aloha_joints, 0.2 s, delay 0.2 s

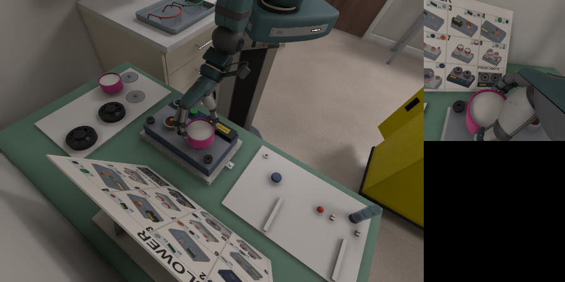R joints 50 36 137 -38 40, 380 -335 125, 44 7 -89, 15 -99 0, 74, tips 14 2 124, 24 91 126, 6 91 125. Torso joints 738. Base. Camera 716 -421 563, -54 20 -81, 26 96 6
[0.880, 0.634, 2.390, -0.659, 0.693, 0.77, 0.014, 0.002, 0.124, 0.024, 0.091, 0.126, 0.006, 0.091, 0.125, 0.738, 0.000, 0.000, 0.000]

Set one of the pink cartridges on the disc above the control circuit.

[0.879, 0.633, 2.385, -0.646, 0.685, 0.92, 0.015, -0.007, 0.124, 0.024, 0.099, 0.126, 0.006, 0.100, 0.125, 0.738, 0.000, 0.000, 0.000]
